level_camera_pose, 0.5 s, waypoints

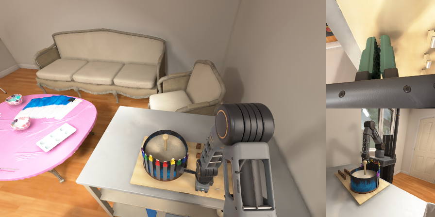R 179 775 303, 0 100 1, 18 -1 98, 5. Base. Camera 1574, 0 66 75, 100 0 0
R545694326500600501518499598005 B500500500

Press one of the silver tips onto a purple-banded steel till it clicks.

R544680326500600501518499598000
